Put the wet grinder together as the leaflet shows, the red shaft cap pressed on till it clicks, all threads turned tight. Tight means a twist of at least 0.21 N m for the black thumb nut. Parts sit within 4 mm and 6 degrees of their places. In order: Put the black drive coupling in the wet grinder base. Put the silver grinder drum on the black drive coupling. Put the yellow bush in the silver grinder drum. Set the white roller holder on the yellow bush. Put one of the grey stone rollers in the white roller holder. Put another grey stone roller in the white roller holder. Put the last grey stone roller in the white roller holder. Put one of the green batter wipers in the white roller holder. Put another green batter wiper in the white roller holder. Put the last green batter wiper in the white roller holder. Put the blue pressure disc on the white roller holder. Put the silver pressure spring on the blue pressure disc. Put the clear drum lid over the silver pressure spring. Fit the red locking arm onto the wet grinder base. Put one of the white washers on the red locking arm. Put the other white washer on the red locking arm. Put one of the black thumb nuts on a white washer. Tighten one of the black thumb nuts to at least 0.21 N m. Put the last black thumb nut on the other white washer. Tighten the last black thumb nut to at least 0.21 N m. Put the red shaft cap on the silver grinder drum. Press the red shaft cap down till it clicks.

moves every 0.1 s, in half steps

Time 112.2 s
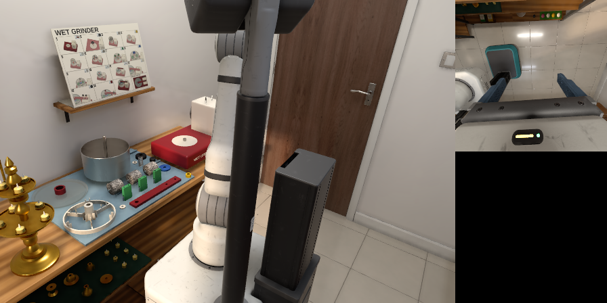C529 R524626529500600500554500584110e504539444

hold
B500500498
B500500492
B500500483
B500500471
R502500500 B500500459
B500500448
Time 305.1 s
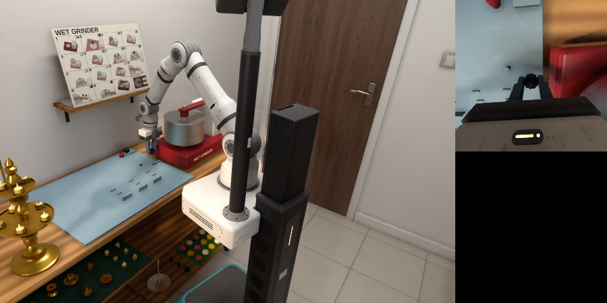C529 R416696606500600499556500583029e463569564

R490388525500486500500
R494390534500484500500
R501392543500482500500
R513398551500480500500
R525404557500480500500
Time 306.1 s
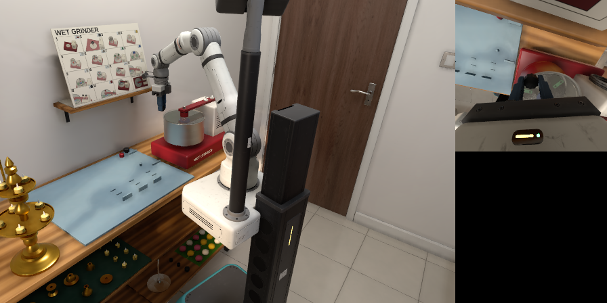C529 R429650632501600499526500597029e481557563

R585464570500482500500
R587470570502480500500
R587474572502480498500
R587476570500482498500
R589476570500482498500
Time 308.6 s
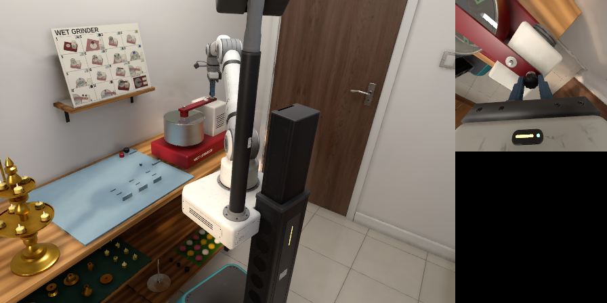C529 R487645677501600500484500599029e504569588

hold
hold
R500502498500544500500
R500502498500588500500
R500502498500614500500
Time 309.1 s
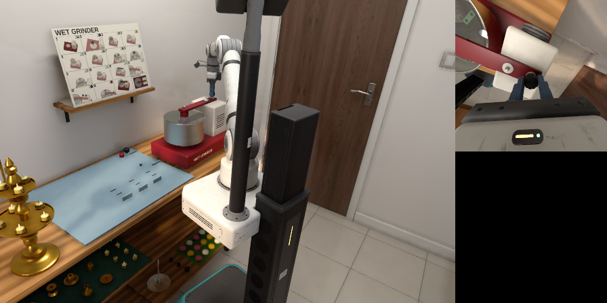C529 R487645677501600500521500598028e504569588

R500502498500618500500
R498502498500618500500
R498502498502618500500
R498502498502618500500
R498502498500618500500
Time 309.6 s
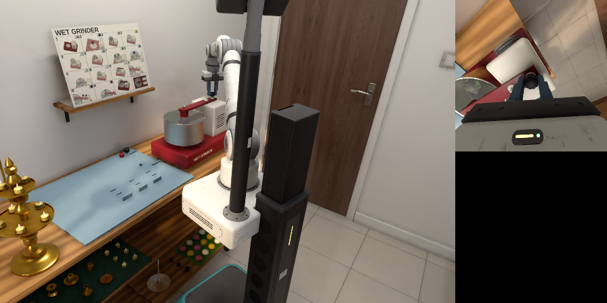C529 R487645678501600500594499534028e504569588

R498502498500618500500
R498502498500618500500
R498502498500618500500
R498502498502618500500
R496502497502618500500
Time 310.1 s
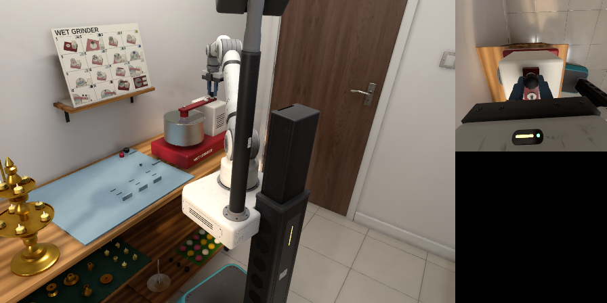C529 R487645678501600500579499438028e504570588

R496502497502618500500
R496502497502618500500
R496502497502618500500
R496502497502618500500
R496502497502618500500
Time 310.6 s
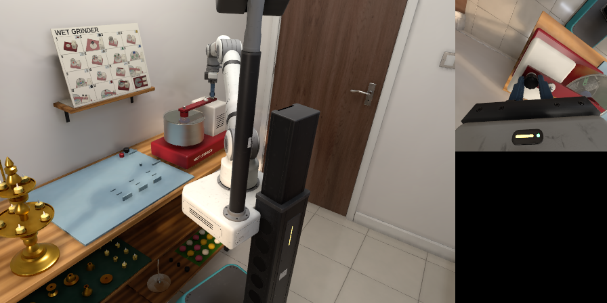C529 R487645677501600499490499401028e504570588

R496502499502618500500
R496502499502616500500
R496502499502616500500
R496502499502610498500
R496502499502574498500
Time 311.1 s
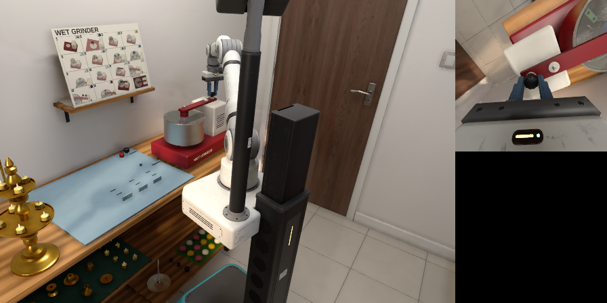C529 R487645677501600499412500452028e504570588

R498502500502532498500
hold
hold
R498502500500500498510
R498502500500500498508
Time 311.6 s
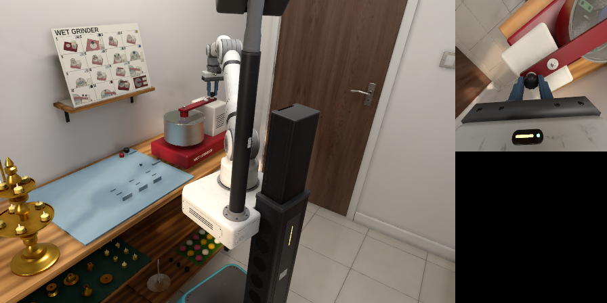C529 R487646677501600499410500457033e504570588

hold
R500500500502500500500
R500498500502494500500
R500498500500454500500
R500498500500412500500
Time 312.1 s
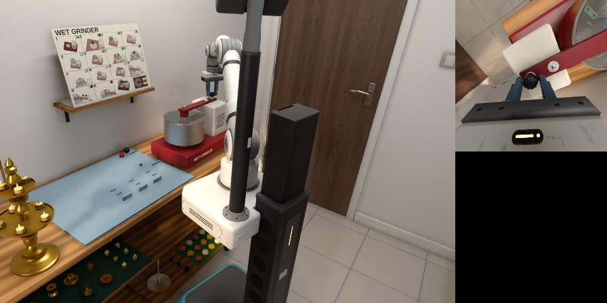C529 R487646677501600500420501440036e504569588

R502500500498386500500
R502500500498382500500
R500500500500380500500
R500500500500380500500
R500498498500382500500
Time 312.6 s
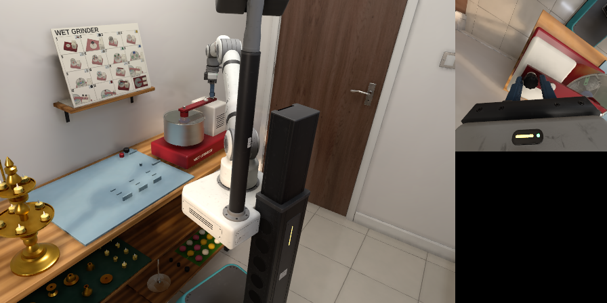C529 R487646677501600500509500400036e504569588

R500500500498382500500
R500500500498380500500
R500500500498380500500
R500498500500380500500
R500500500500382500500
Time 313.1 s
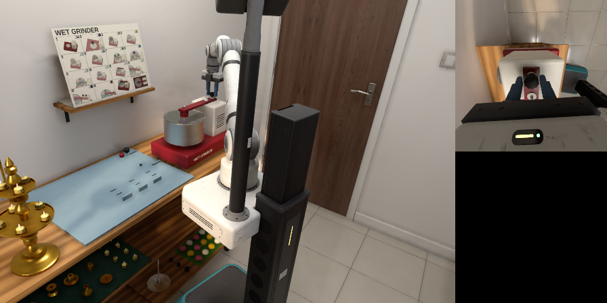C529 R487646677501600500590499457036e504569588

R500500498500382500500
R500500498498382500500
R500498500498380500500
R500500500498380500500
R500500500500380500500
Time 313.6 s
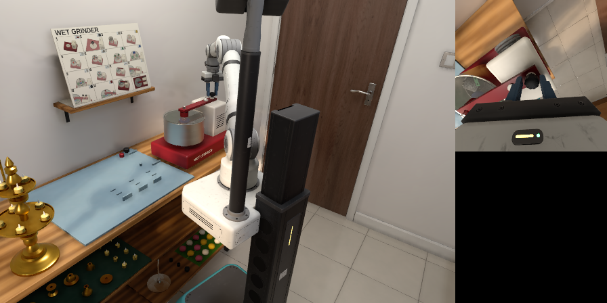C529 R487646677501600499583500556036e504569588

R500500500500380500500
R500498500500382500500
R500500500500382500500
R500500500500380500500
R500500500500380498500
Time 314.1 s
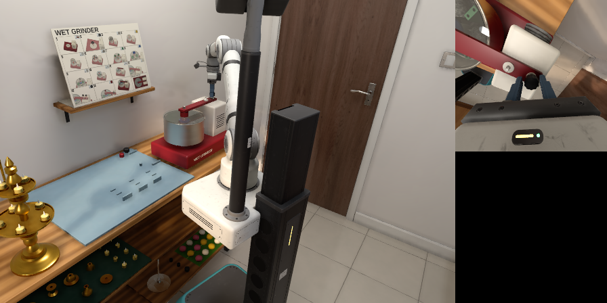C529 R487646677501600500495500600036e504569588

R500500500498380498500
R500500500498382500500
R502500500498382500500
R502498498500382500500
R500498498500380500500
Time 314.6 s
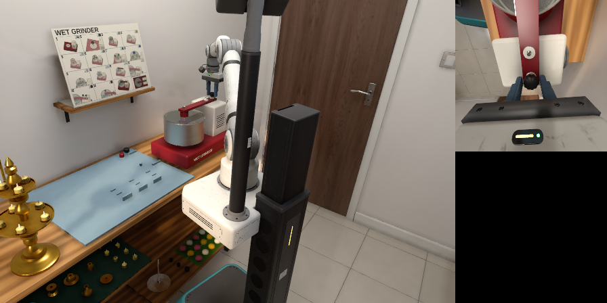C529 R487646677501600500412501547036e504570588

R500498500500388500500
R500500500500426500500
hold
R500500500500494500500
R500500500500500500480
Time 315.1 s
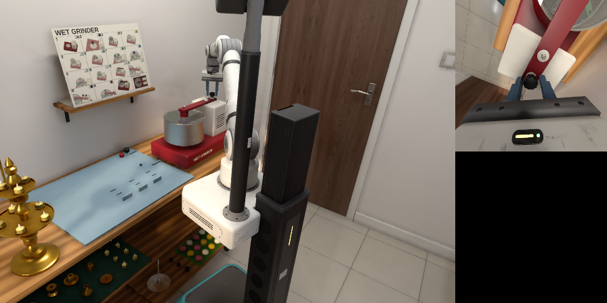C529 R487646677501600500400501505036e504569588

hold
hold
hold
hold
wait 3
R498498500500546500500
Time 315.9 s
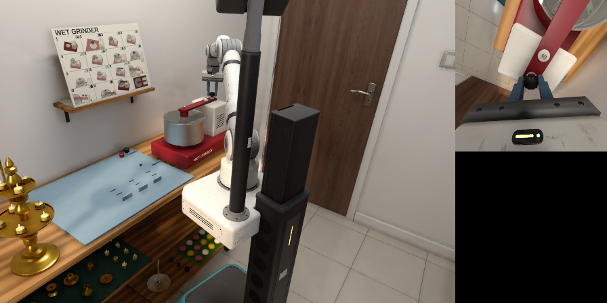C529 R487646677501600500400501506029e504569588

R498498500500592500500
R498498500502618500500
R498498500502620500500
R498500500502620502500
R498500500502620502500
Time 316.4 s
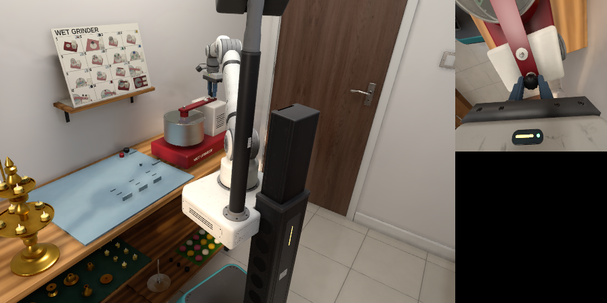C529 R487646677501600500443501582029e504569588

R498498500502620500500
R500498500500620500500
R500498498502618500500
R500498498502618500500
R500498498502620500500
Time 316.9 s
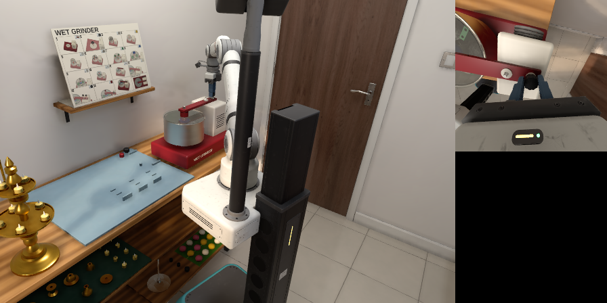C529 R487646678501600499541500591028e504570588

R500498498502620500500
R500498498502620500500
R498498498502620500500
R499500496502620498500
R499500496502620498500
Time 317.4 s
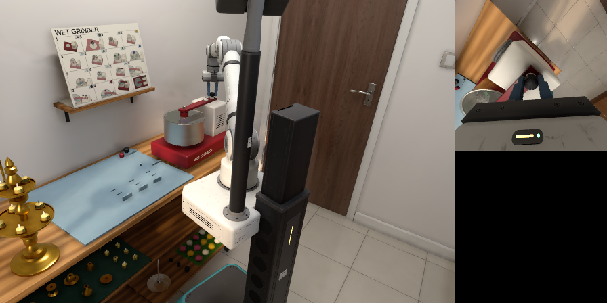C529 R487646678501600499599499510028e504570588

R499500496502618498500
R499500496502618500500
R497500495500620500500
R496500497500620500500
R496500497500620500500
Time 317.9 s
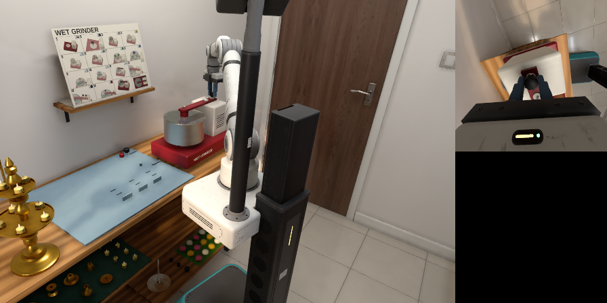C529 R487646678501600500560499420028e504570588

R496500497500618500500
R496500497502620500500
R496500497502620500500
R496500499502620500500
R496500499502618500500
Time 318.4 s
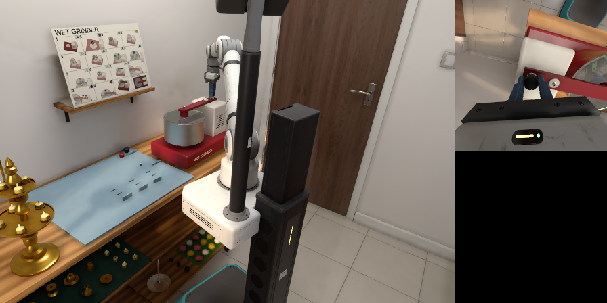C529 R487646677501600499461500408028e504570588

R496500499502618500500
R496500499502612500500
R496500499502574500500
R496500499502532498500
hold
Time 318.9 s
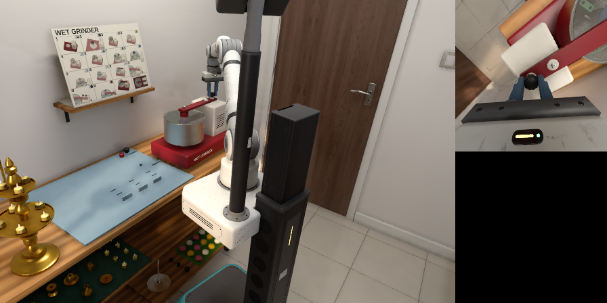C529 R487646677501600499409500458028e504570588

hold
R498500500502498500510
R498500500502498500508
hold
hold
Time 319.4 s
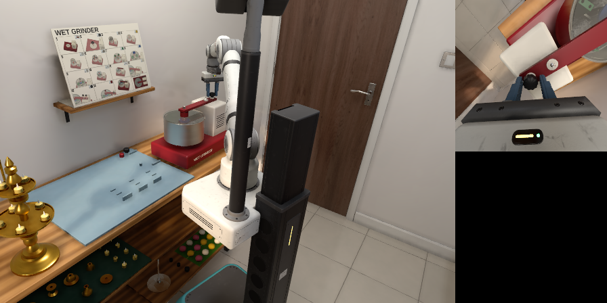C529 R487646677501600500409500458036e504569588

R500498500500492498500
R500498500500454498500
R500500500500412500500
R502500500498386500500
R502500500498380500500
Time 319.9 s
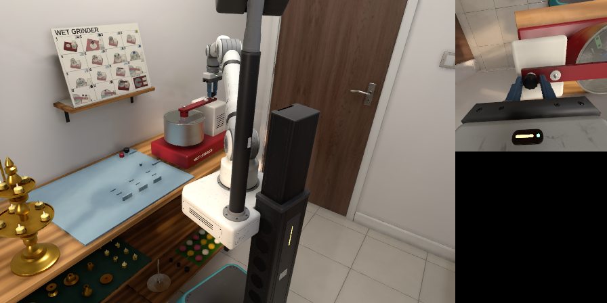C529 R487646677501600500449500414036e504569588

R500500500498380500500
R500500500500380500500
R500498500500380500500
R500498500498380500500
R500500500498382500500
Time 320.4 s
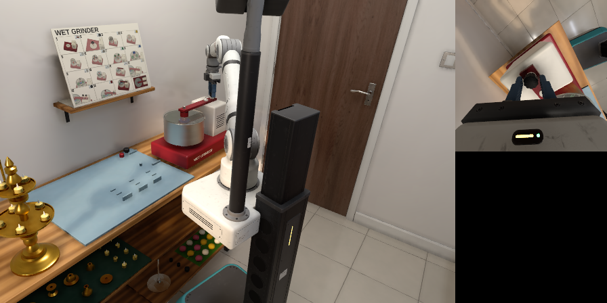C529 R487646677501600500549499413036e504569588

R500500500498382500500
R500500498500380500500
R500498500500380500500
R500500500498380500500
R500500500498380500500
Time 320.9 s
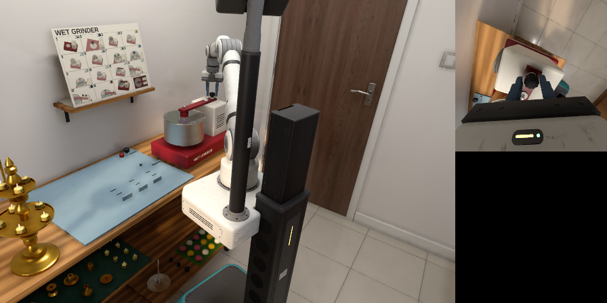C529 R487646677501600500600499497036e504569588

R500500500498380500500
R500498500500382500500
R500500500500382500500
R500500500500380500500
R500500498498380500500
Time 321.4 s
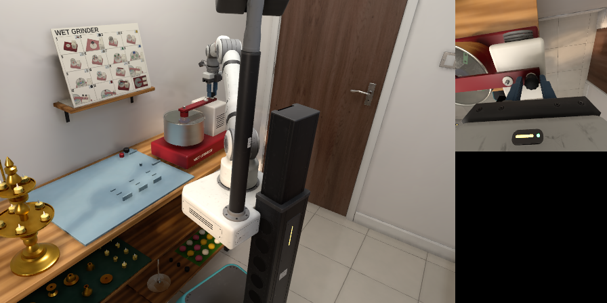C529 R487646677501600500553500585036e504569588

R500498498498380500500
R500500500500380500500
R500500500500380500500
R500500500500380500500
R500500500500380500500
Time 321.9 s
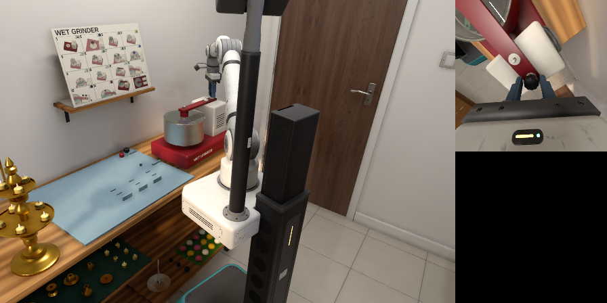C529 R487646677501600500454501589036e504569588

R500500500500382500500
R502498500500382500500
R500498500500380500500
R500500500498388500500
R500500498500426498500
